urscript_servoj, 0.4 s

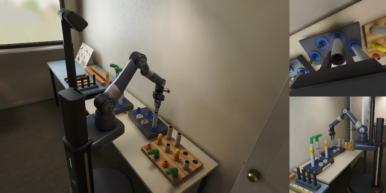R joints 11 50 77 0 54 9, 558 -94 228, -1 0 -100, -34 -94 1, 37. Torso joints 585. Base. Camera -616 -822 1085, 70 52 -49, 63 -77 8
servoj([0.1861, 0.8683, 1.3470, -0.0045, 0.9377, 0.1607])
rq_move(169)
set_torso([0.585])
set_base([0.000, 0.000, 0.0000])

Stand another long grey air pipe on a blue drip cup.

servoj([0.1857, 0.9101, 1.3509, -0.0046, 0.8924, 0.1613])
rq_move(192)
set_base([0.000, 0.000, 0.0001])
